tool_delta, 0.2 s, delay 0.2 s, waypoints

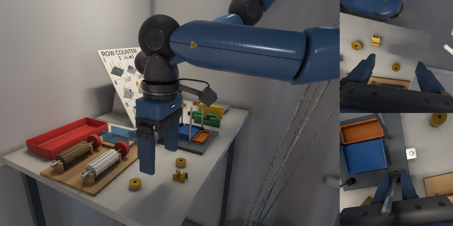R -9 298 638, 25 96 -14, -48 0 -88, 22. L -16 233 393, 0 100 0, -45 0 -89, 88. Base. Camera 326, 1 34 94, 100 -2 0

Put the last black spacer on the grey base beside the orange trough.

R504500486500500501499 L500500500 B500500500
